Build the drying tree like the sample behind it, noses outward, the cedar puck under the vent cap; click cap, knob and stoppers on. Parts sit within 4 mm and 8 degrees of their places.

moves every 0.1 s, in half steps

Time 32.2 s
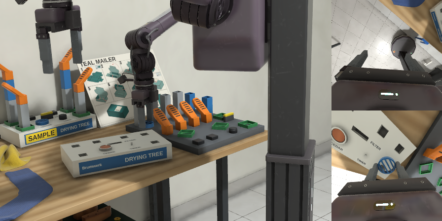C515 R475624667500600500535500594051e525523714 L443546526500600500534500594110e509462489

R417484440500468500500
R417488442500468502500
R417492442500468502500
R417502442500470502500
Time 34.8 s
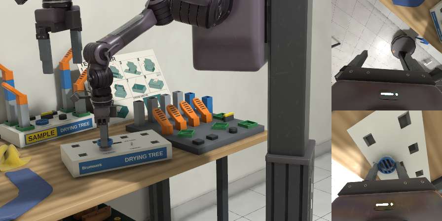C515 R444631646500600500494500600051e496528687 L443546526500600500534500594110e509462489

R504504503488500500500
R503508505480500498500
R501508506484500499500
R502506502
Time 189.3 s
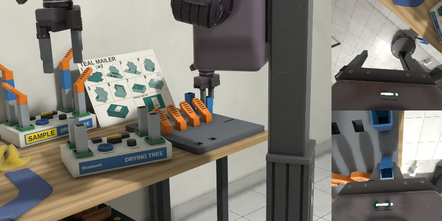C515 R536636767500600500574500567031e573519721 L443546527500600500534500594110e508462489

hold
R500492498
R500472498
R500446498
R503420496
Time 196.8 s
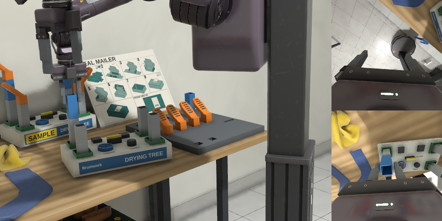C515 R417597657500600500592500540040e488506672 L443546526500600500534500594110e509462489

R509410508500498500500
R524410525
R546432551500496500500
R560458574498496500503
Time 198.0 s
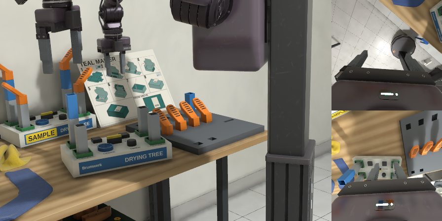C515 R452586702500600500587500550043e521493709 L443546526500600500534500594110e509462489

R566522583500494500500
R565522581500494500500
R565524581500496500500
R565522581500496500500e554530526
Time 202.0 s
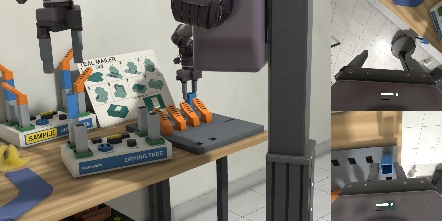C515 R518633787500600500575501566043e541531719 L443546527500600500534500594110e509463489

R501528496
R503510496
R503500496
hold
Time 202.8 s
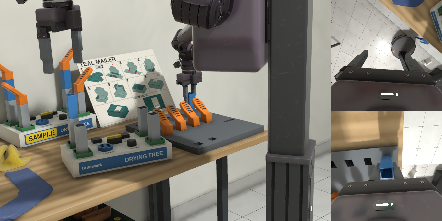C515 R518636787500600500575500566032e539535717 L443546527500600500534500594110e509463489

hold
R503496496500500500500
R501492496
R501472496
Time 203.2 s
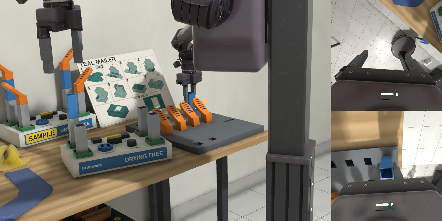C515 R518635787500600500575500566031e539534717 L443546527500600500534500594110e509463489

R501446496
R503418496
R499400494
R488402477500502500500
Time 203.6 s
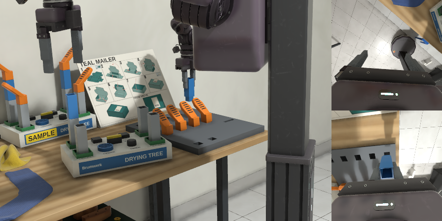C515 R517616786499600501575500566031e547522721 L443546527500600500534500594110e509463489

R471416460498504500500
R454438441498506500500
R442456429500508500500
R439468420500508500500
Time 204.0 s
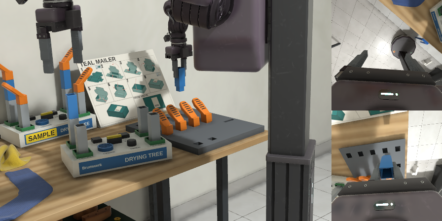C515 R506604773499600501579500562031e556514722 L443546527500600500534500594110e509462489

R440474416498506500500
R443476412498506500500
R447478411500508500500e494488499
R451478410500508500500e492488501
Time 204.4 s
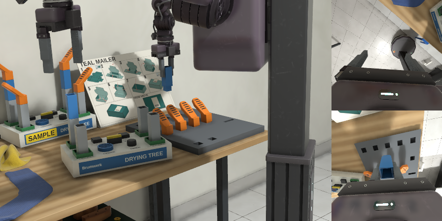C515 R494599754500600501582500558031e558512722 L443546527500600500534500594110e509462489

R452476406500508500500e486492499
R458476405498510500500e482492499
R460476405498508500500e478484498
R462476404500508500500e474480497
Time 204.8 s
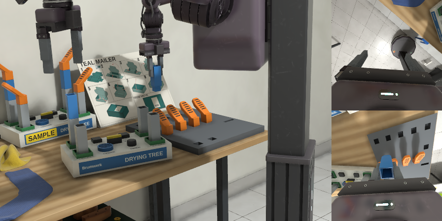C515 R484594734500600500585500552031e555509722 L443546527500600500534500594110e508462489

R469476401500508500500e470474495
R473476400498508500500e470474495
R475476400498508500500e465468492
R480476399500508500500e463474491
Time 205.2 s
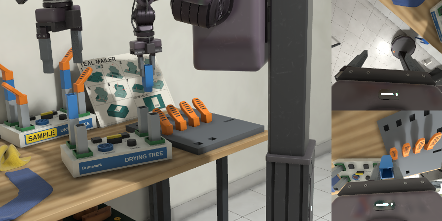C515 R477589712500600500588500547031e549503721 L443546527500600500534500594110e509462489

R483476400500508500500e461472489
R488478398498508500500e456466484
R491480401498506500500e458472484
R497488416500504500500e460480485
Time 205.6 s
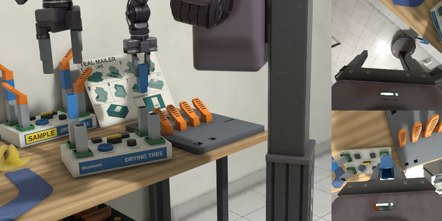C515 R474585692500600500590500543031e540497718 L443546526500600500534500594110e509462489

R499498435500504500500e464478483
R501508462e476484488
R501512482
R501508494
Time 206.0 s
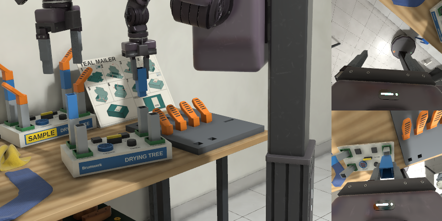C515 R474587682501600500591499541031e535494716 L443546526500600500534500594110e509462489

hold
R502498500
hold
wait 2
R504500503
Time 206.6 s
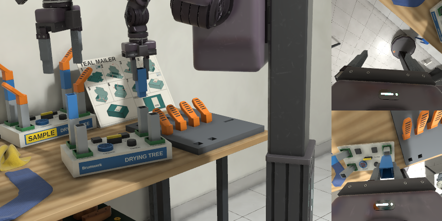C515 R474587682500600500591499541031e535494716 L443546526500600500534500594110e509462489

R503500505
hold
hold
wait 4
R502524500
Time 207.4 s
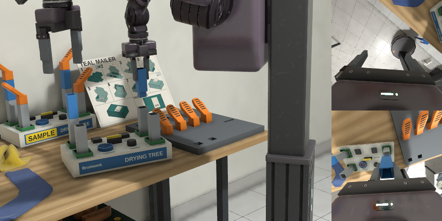C515 R474587682500600500591499541031e535494716 L443546526500600500534500594110e509462489

R502546500
R502542500
R502526500
R502516500
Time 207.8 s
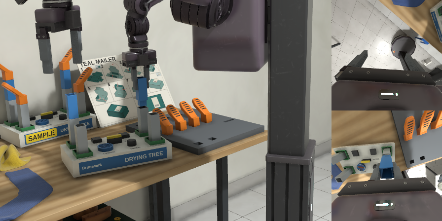C515 R474596682501600500591499541031e533498716 L443546526500600500534500594110e509462489

R504516499
R504518499
R502520500
R500520500
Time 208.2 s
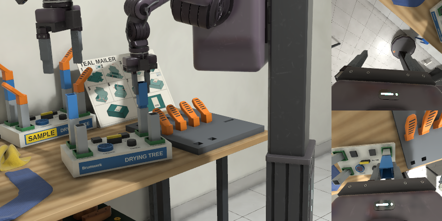C515 R474600682501600500591499541031e532500716 L443546526500600500534500594110e509462489

R500516500
R502508500
hold
hold
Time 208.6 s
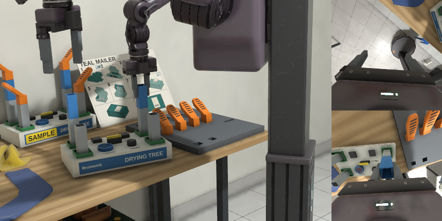C515 R474602682501600501591499541031e531500716 L443546526500600500534500594110e509462489

hold
R502504500500502502510
R502504500500502502509
hold
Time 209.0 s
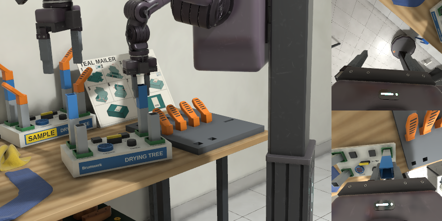C515 R474602682500600500591499540031e531501716 L443546526500600500534500594110e509462489

hold
hold
hold
R504492499
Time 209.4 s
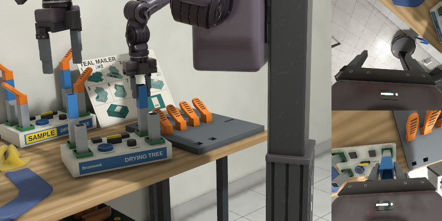C515 R474602682500600500592500540040e531501716 L443546526500600500534500594110e509462489

R504472499e501484496
R502448500500498500500
R504422503498496500500
R509410508498496498500
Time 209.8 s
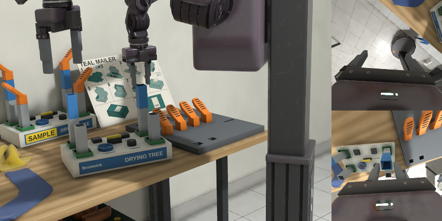C515 R474589683500600500591500542040e535496716 L443546526500600500534500594110e509462489

R527436529498492498500
R545474553498488498505
R556520563498486498500e560518517
R554554561496484497500
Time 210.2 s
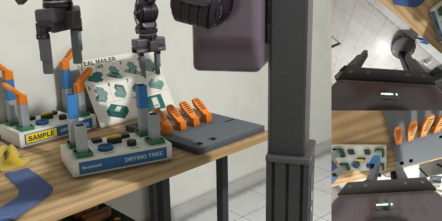C515 R484587694502600498586499550045e547496719 L443546526500600500534500594110e509462489

R549572557496484497500
R546580551498484498500
R539584542498486498500
R532588534498486498500e507544505
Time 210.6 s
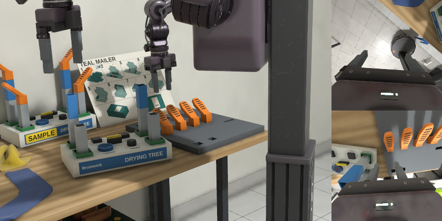C515 R492605705505600496580499560045e555505722 L443546527500600500534500594110e509462489

R524594525498486500500e495550503
R515594517498488500500e487550504
R507580507e480542500
R504562501500498500500
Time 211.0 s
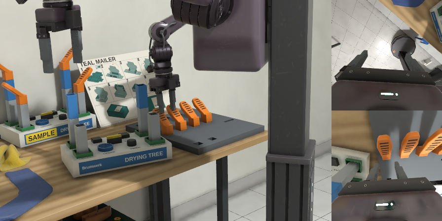C515 R495623708506600495575499566045e553515722 L443546527500600500534500594110e509462489

R502540498
R502522498
R502510498
hold
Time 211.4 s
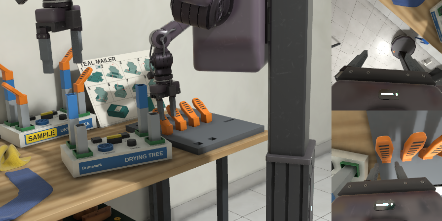C515 R495630708506600495575499566045e551517722 L443546526500600500534500594110e509463489

hold
hold
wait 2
R501498496
hold
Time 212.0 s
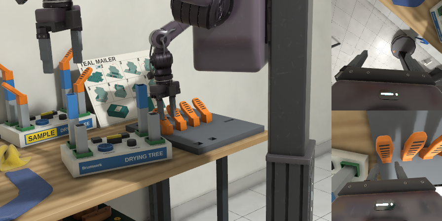C515 R495630707506600495575499566045e551517722 L443546526500600500534500594110e509463489

hold
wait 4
R502514500
R502530500
R502544500e480522496
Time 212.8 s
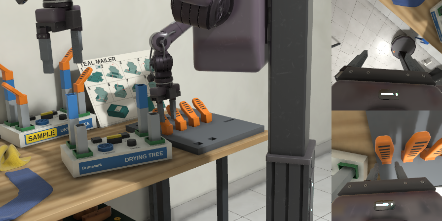C515 R495633708506600495575499566045e549519722 L443546526500600500534500594110e509463489

R500552500e481532494
R502546500
R502530500
R502514500
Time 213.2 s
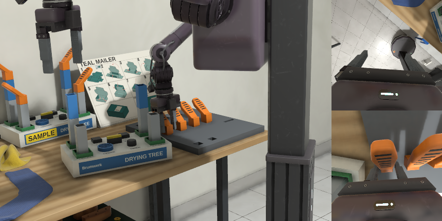C515 R495643708506600495575499566045e546524721 L443546527500600500534500594110e509462489

hold
R502498498
R502498498502500500460
R502498498502500500460
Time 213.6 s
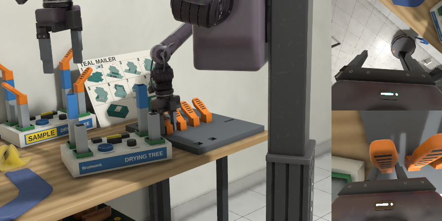C515 R495643708506600496575498566045e546524721 L443546526500600500534500594110e509462489

R500498498500500500460
hold
hold
R502498500500500502490
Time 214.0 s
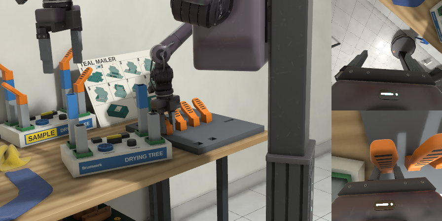C515 R495643708506600496575498566034e546524721 L443546527500600500534500594110e509462489

R502494500500500502490
R502474498500500500490
R502448498
R502422500
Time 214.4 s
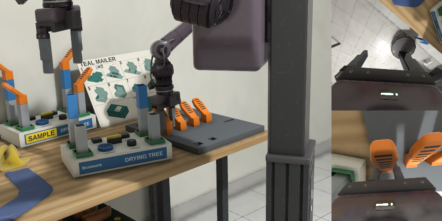C515 R495639708505600496575499566034e549522722 L443546527500600500534500594110e509462489

R498402498500498500500
R485400495500490500500
R469406492500480500500
R448418487500476500500e462472495
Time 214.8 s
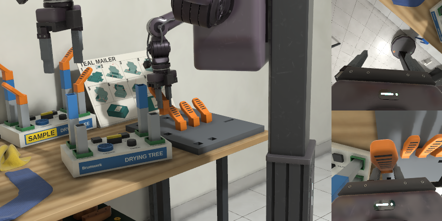C515 R492616707505600496570499572034e554516722 L443546526500600500534500594110e509462489

R428428481500474502500e437470491
R419438477500472502500e425470487
R416446469500472502500e416462479
R417452463500472502500e416462473
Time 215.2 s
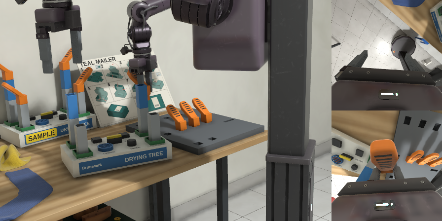C515 R474603702505600497553500585034e539508720 L443546527500600500534500594110e509462489

R418456459500470502500e415460464
R421460453499468504500e418464459
R422462447501466504500e425470456
R427464440501466504500e426476450
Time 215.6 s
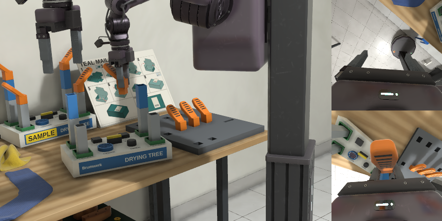C515 R456594692503600498531501595034e521500711 L443546526500600500534500594110e509462489

R431464433499466504500e427478444
R438462426500466502500e434468437
R445464421500464502500e439468434
R452466418501466504500e447476436
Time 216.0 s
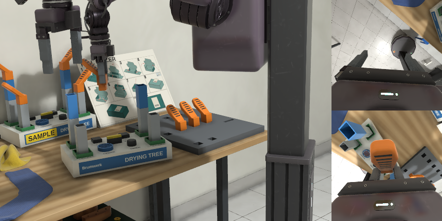C515 R441586676503600499504501600034e507494698 L443546526500600500534500594110e509462489

R459468413499468504500
R465474410500470502500
R470480407500472502500
R479492403502472502500
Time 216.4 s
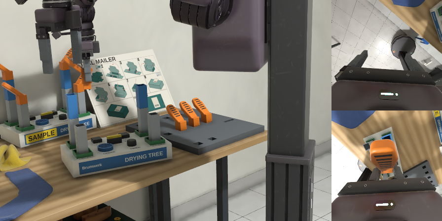C515 R432580655501600499480501598034e498490684 L443546526500600500534500594110e509462489

R485504404502474502500
R491530415500476502500
R496554432500478502500
R498562463500486502500
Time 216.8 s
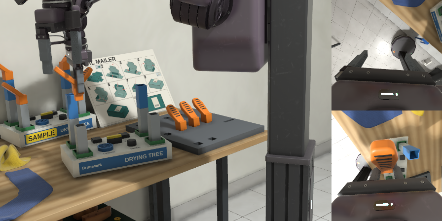C515 R429587636500600501462500592034e490494672 L443546526500600500534500594110e509462489

R502558490
R504542503
R504524503500498500500
R504510501500498500500
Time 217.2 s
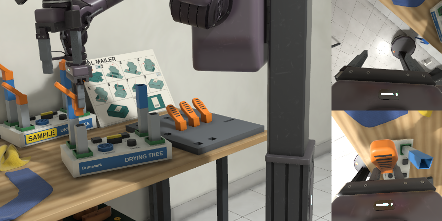C515 R428596635500600500460500592034e488499671 L443546526500600500534500594110e509462489

hold
hold
hold
hold
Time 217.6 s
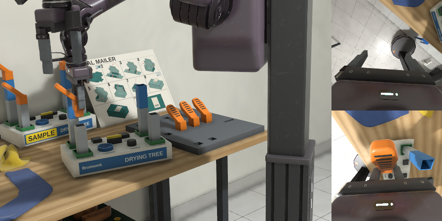C515 R429597634500600500459500591034e488500671 L443546526500600500534500594110e509462489

hold
R504498503
R505498505
hold
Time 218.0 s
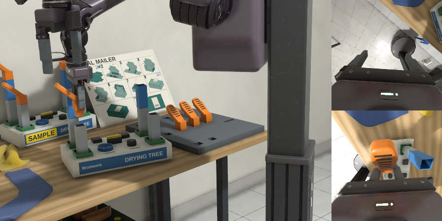C515 R429597635500600500459500591034e488500671 L443546526500600500534500594110e509462489

hold
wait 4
R502518500
R502534502
R502532502
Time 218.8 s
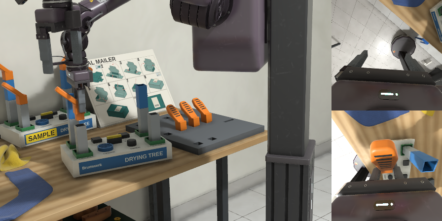C515 R429601635500600500459500591034e488502671 L443546526500600500534500594110e509462489

R502522502
R504518501
R504516501
R504518501
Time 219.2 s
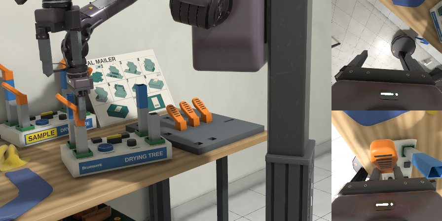C515 R428606635500600500459500591034e487505670 L443546526500600500534500594110e509462489

R504520503
R504520503
R504516501
R504508501
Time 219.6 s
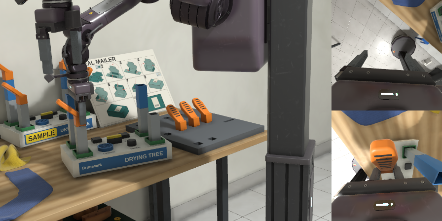C515 R428610635500600500459500591034e487507670 L443546526500600500534500594110e509462489

hold
hold
hold
R504506501498500498510
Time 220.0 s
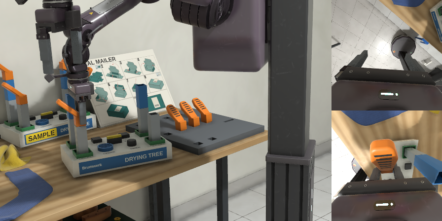C515 R428610635500600501459499591034e487507670 L443546526500600500534500594110e509462489

R504506501498500498509
R506506501500500500500
hold
hold
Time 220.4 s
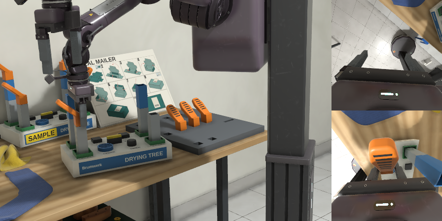C515 R429611635500600501459499591043e487508670 L443546526500600500534500594110e509462489

hold
R504482501
R504458501500502500500
R522442504500508500500
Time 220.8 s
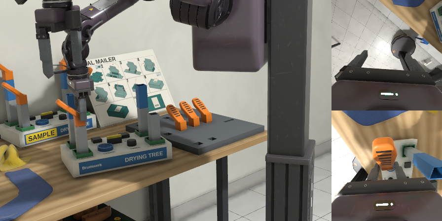C515 R429605635500600500461499592043e487506671 L443546526500600500534500594110e509462489

R553436512500516500500
R580448518498520500503
R597470524498522498500
R605492529498524498500
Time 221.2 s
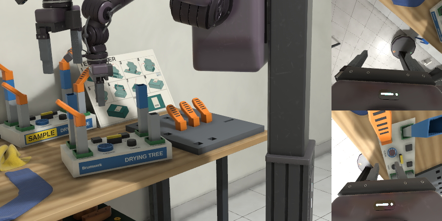C515 R447596639500600500475500597046e495499685 L443546526500600500534500594110e509462489

R602504534498524498500
R600514540500526498500
R598518544500528498500
R592520551498530498500
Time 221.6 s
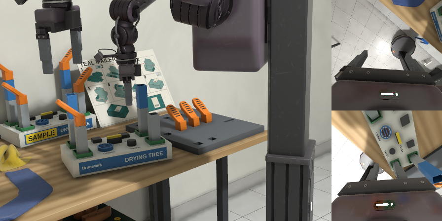C515 R468599648501600499496501600046e507501701 L443546526500600500534500594110e509462489

R589522559498530498500
R586524564500532498500e574512554
R579524569500532498500
R572522574500532498500
